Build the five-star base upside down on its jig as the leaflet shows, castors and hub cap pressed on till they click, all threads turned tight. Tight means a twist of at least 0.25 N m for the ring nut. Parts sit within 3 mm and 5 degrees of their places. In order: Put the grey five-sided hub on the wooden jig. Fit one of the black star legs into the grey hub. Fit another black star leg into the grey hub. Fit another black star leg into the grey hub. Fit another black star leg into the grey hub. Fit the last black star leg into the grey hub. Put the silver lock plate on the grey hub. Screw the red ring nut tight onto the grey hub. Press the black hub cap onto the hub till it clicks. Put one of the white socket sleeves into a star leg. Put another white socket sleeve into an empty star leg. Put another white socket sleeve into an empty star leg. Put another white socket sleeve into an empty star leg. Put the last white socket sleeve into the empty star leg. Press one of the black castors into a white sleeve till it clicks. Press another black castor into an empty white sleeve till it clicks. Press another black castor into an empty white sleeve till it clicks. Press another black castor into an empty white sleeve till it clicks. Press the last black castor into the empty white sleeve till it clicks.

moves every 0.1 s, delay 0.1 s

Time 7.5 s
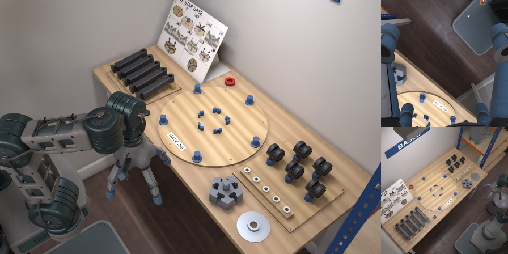C546 R458705399500600500439500580161t500407658i593500658m500593658r407500658e396649384

hold
R500497500
R500492500e500492500
R500487500e500487500
R500487500e500487500
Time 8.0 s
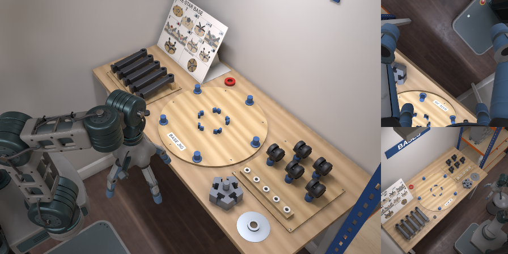C546 R458703399500600500439500580161t500407658i593500658m500593658r407500658e396647384

hold
R500498500
hold
hold
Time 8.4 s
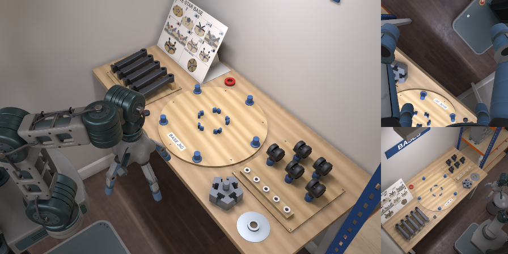C546 R458700399500600500439500580161t500407658i593500658m500593658r407500658e396644384

hold
B503500499
B510500496
B521500491
B533500486
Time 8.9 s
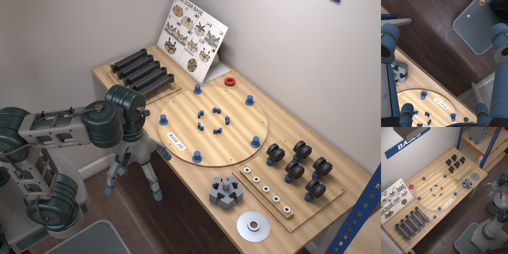C546 R459700399500600500440500580161t500407658i593500658m500593658r407500658e397644385

B543499482
B551499479
B557499478
B562499477
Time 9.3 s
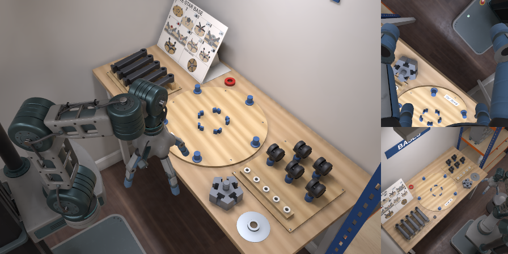C546 R473700405500600500444500583161t500407658i593500658m500593658r407500658e410644393

B565498474
B566498473
B565498476
B561499478
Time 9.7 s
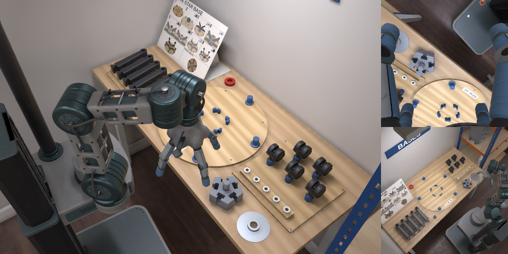C546 R495700412500600499450500587161t500407658i593500658m500593658r407500658e432644405

B556499479
B549499481
B541499484
B530499488
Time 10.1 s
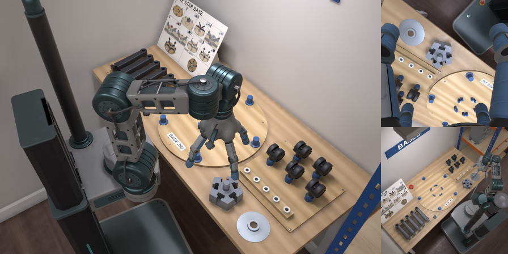C546 R516700418500600499456500590161t500407658i593500658m500593658r407500658e452644415

B519500493
B509500498
hold
hold
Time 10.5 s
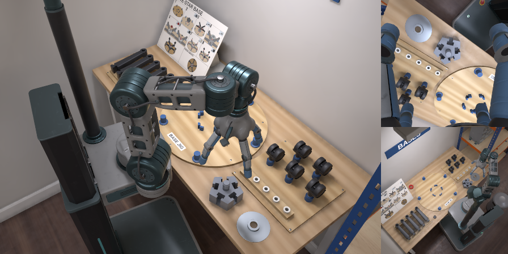C546 R524700419500600499458500591161t500407658i593500658m500593658r407500658e460644418

R502503502500502500500t500504500i496500500m500496500r504500500e490503516
R502508504500504500500t500512500i488500500m500488500r512500500e481508532
R500511506500505500500t500512500e484510538
R498511505500505499500t500511499i489500499m500489499r511500499e493511541
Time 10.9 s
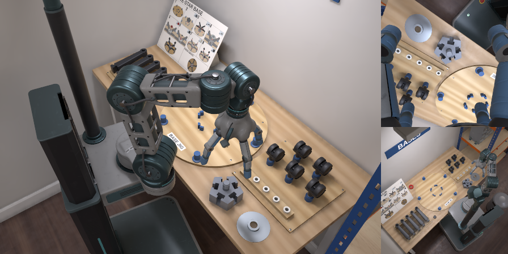C546 R524702420499600500461500592157t500412658i588500658m500588658r412500658e456646424

R499513506500508499500t500511499i490500499m500490499r510500499e498513548
R499517510499510500500t500512500i489500500m500489500r511500500e497511538
R498519511499510500500t500513500i488500500m500488500r512500500e495507520
R498521509499511500500t500513500i488500500m500488500r512500500e495505509
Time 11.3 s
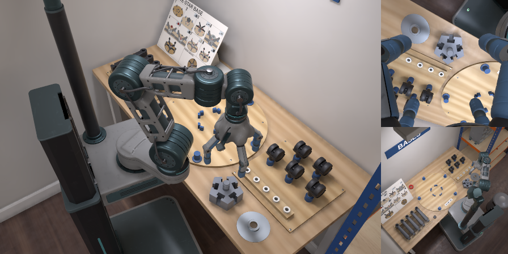C546 R524709423500600501471499596128t500428657i574500657m500574657r426500657e455650440

R500537511499518500500t500512500i488500500m500488500r512500500
R501551517499524500500t500512500i488500500m500488500r512500500
R500543514500518500500t500512500i488500500m500488500r512500500
R499523506500508500500t500512500i488500500m500488500r512500500
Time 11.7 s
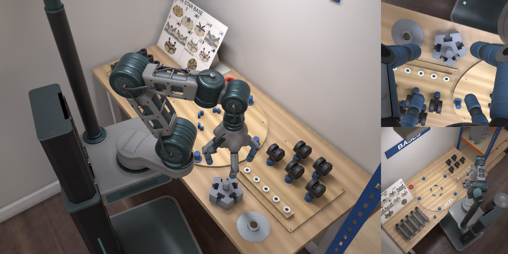C546 R524724428500600500496500600097t500444657i560500658m500560658r440500658e454651444

R500512502t500512500i488500500m500488500r512500500
R500510502t500512500i488500500m500488500r512500500
R500511502t500512500i488500500m500488500r512500500
R500511502t500505500i488500500m500488500r512500500
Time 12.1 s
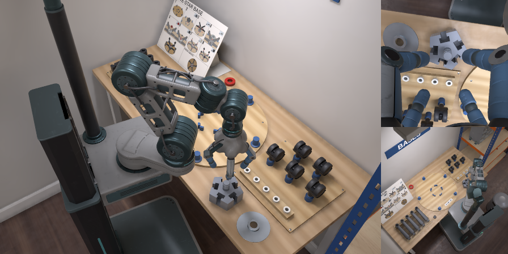C546 R524732430500600500503500600068t500459657i546500658m500546658r454500658e455651445

R500511502t500505500i493500500m500493500r507500500
R502510501t500508497i488500496m500488496r512500496e502496483
R502510501t500502500i496500500m500496500r504500500e502493460
R500511501t500508497i485500495m500485495r515500495e502492455
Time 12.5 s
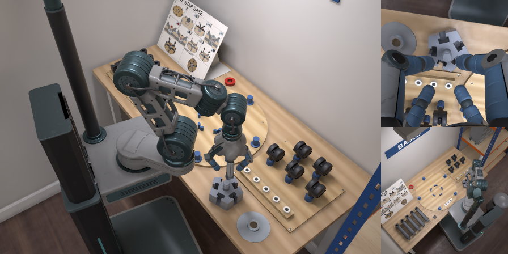C546 R524737431500600500503500600047t500469657i534500657m500534657r466500657e456650442

R498511502t500497502i501500502m500501502r499500502e502495472
R499512504e504496486
R500521503e514492482
R500533502i503500501m500503501r497500501e525490478
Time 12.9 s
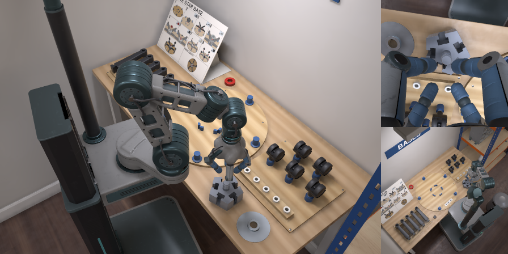C546 R524742432500600500503500600041t500469657i529500657m500529657r471500657e458647429

R500534501e527492484
R500526502e521496493
R500515501501501499500e511499497
hold
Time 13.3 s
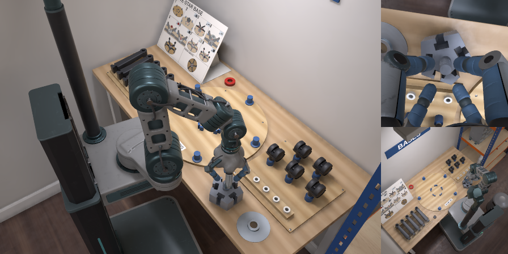C546 R524754432499600500503500600045t500468658i532500658m500532658r468500658e469644423

hold
hold
hold
R500500500
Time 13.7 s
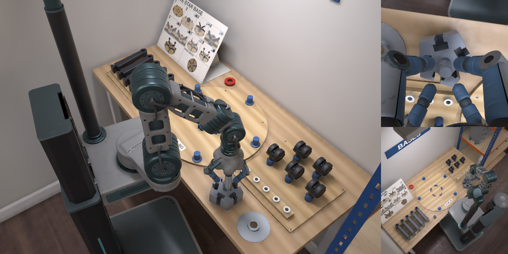C546 R524756432500600500504500600045t500468658i532500658m500532658r468500658e469644423

hold
R501500501
hold
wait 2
R500506501
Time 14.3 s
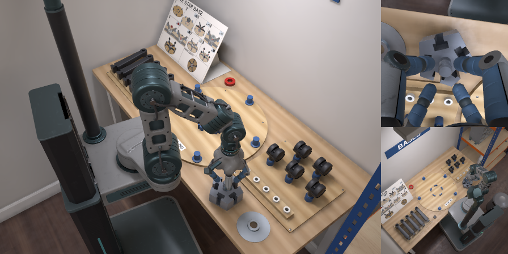C546 R524756432500600500504500600045t500468658i532500658m500532658r468500658e470644423

R499512501
R499516501
R499517500
R500516500
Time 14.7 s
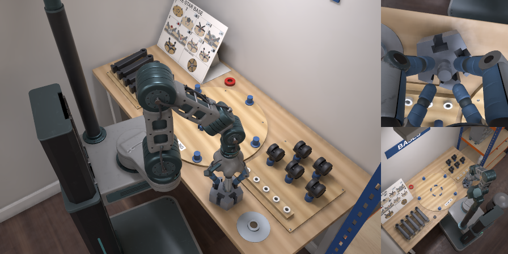C546 R524760433500600500504500600045t500468658i532500658m500532658r468500658e473644423

R500513500
R500507500
hold
hold
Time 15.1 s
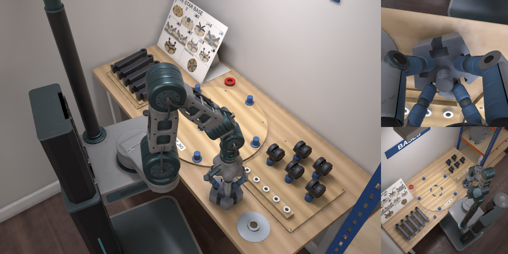C546 R524766433500600500504500600045t500468658i532500658m500532658r468500658e479645424

Rt500506500i494500500m500494500r506500500
hold
Rt500506500i494500500m500494500r506500500
Rt500506500i494500500m500494500r506500500
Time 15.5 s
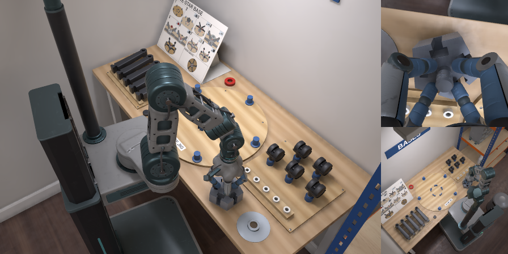C546 R524766433500600500504500600035t500473658i527500658m500527658r473500658e479645424

Rt500506500i494500500m500494500r506500500
Rt500506500i494500500m500494500r506500500
Rt500506500i494500500m500494500r506500500
Rt500506500i494500500m500499500r501500500
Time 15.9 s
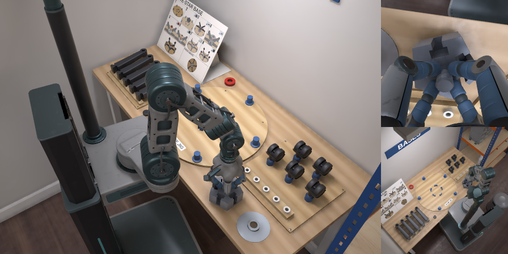C546 R524766433500600500504500600023t500480658i521500658m500521658r479500658e478645424

Rt500507496i490500495m500489495r511500495
Rt500520488i471500481m500469481r530500481
Rt500529479i458500466m500456466r543500466
Rt500528481i460500468m500457467r542500468
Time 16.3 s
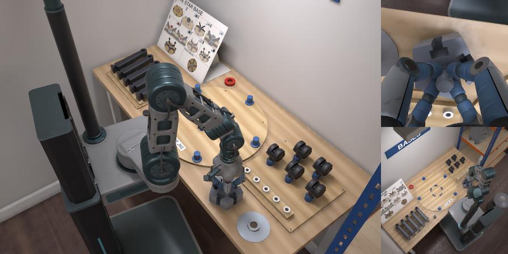C546 R524766433500600500504500600019t500483657i518500657m500520658r481500657e479645424

R500498501i460500468
R500491501500499500500i459500468m500457466r542500467
R500483505500498500500t500528481i459500467m500456465r543500466e485499493
R499479519500496500500t500530478i456500462m500453460r546500461e485499494
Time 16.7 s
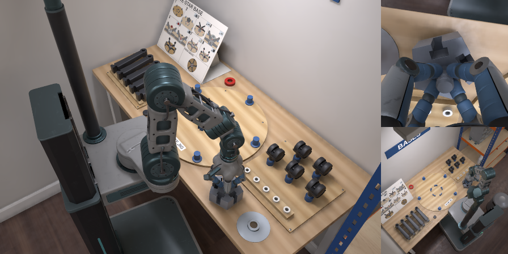C546 R524764433500600500503500600018t500483657i517500657m500520658r481500657e477645423

R496479537500495500500e490500499
R496483553500494500500t500530479e498501505
R494487561500495500500e507502512
R493491564500496500500e512503518
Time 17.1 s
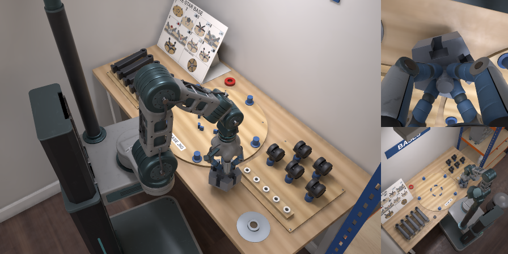C546 R523756450500600500496500600018t500483656i517500657m500520658r481500657e473645423

R494493567501496500500
R493494566501496501500
R493494566501496501500
R494495566501496500500
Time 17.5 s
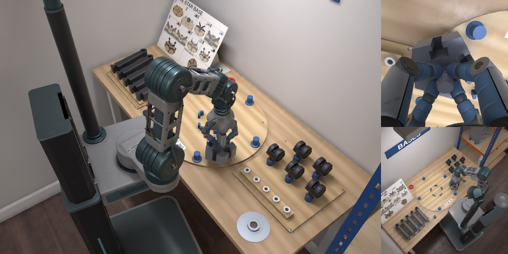C546 R520754478500600500490500600018t500483656i517500657m500520658r481500657e480646432

R493495565501496500500
R494495565501496500500
R494496563500496500500
R495498557501496500500
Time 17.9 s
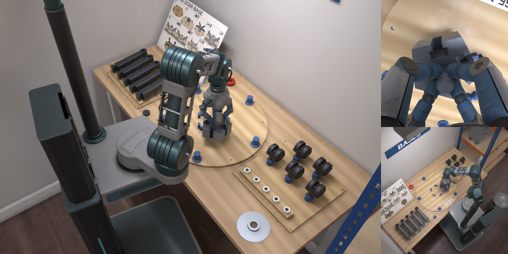C546 R517752505500600500484500599018t500483656i517500657m500520658r481500657e488648449

R495501548501496500500
R497503533501496500500
R498504520501497499500t500529480i456501462m499453459r546501461
R500502508i456501462m499453459r546501461
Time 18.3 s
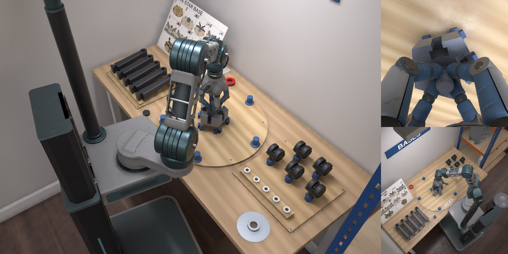C546 R516753523500600500479500598018t500483656i517500657m500520658r481500657e493651464

Ri456501462m499453459r546501461
Ri456501462m499453459r546501461
Ri456502462m499453459r546501461
Ri456502462m499453459r546502461
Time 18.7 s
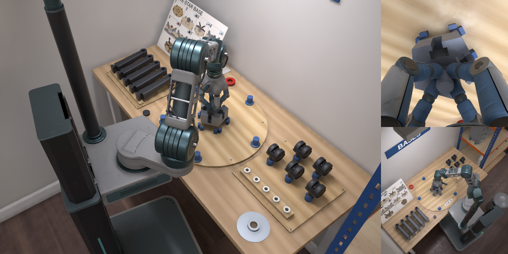C546 R516754525500600501478500598018t500483656i517500657m500520657r481500657e494652466

Ri456502462m499453459r546502461
R499500499501499500500i456502462m499452458r546502460
R499503499503499500500i456502462m499452458r546502460
R499506499504499500500i456502462m499452458r546502460
R500507499i456502462m499452458r546502460
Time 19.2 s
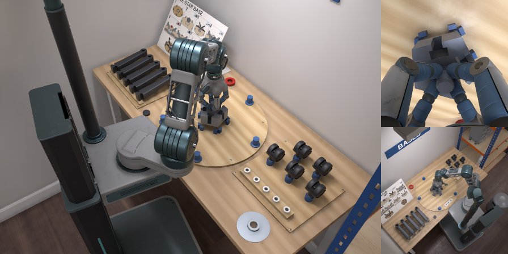C546 R515755524500600503478497597018t500483656i517500657m500520658r481500657e493652465

R500509499i456502462m499452458r546502460
R500510500i456502462m499452458r546502460
R500511500i456502462m499452458r546502460
R500511500i456502462m499452458r546502460
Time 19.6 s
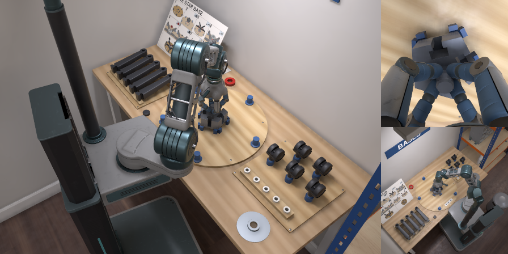C546 R516760524500600504477496597018t500483656i517500657m500520658r481500657e494652466

R500508500t500529481i456502462m499452458r546502461
R499503500i456502462m499452458r546502461
Ri456502462m499452458r546502460
Ri456502462m499452458r546502460
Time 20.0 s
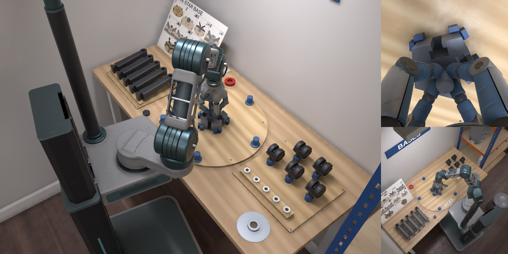C546 R515763524500600504477496597018t500483656i517500657m500520658r481500657e495654468

R500499499i456502462m499452457r546502460
R500501499t500515492i475502485m499472483r527502484
Rt500499500i500500501m500500501r500500501
Rt500498500i502500500m500502500r498500500
Rt500496500i504500500m500504500r496500500
Rt500490500i511500499m500509499r490500499
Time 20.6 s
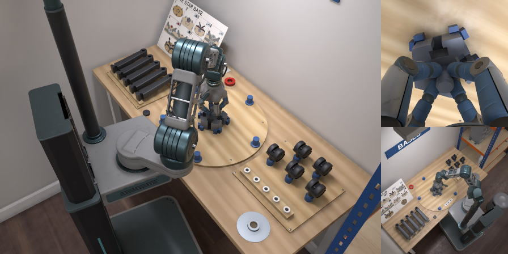C546 R515763524501600505477496597022t500481657i519500658m500522659r479500658e495653468

Rt500476500i525500499m500523498r476500499
Rt500479501i521500500m500520499r480500500
Rm500513500r487500500
Rm500504500r496500500
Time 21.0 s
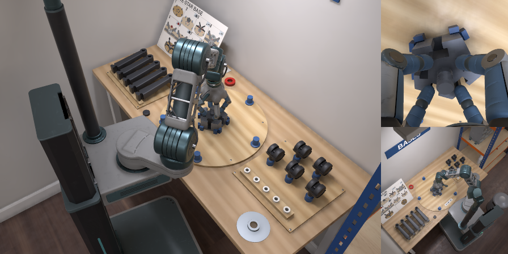C546 R515763524500600504477496597060t500460657i539500657m500540657r460500657e495654468

hold
R500495501499500500500
R500487501496500500500
R496478503496502500500
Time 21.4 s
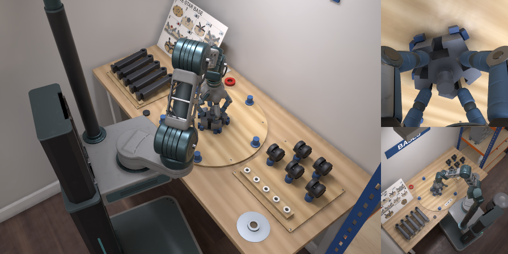C546 R515763524500600504477496597068t500457658i544500657m500544657r456500658e495653468

R490471507498506500500
R477474515499508500500
R460485525499509501500
R449496533500509501500e487505519
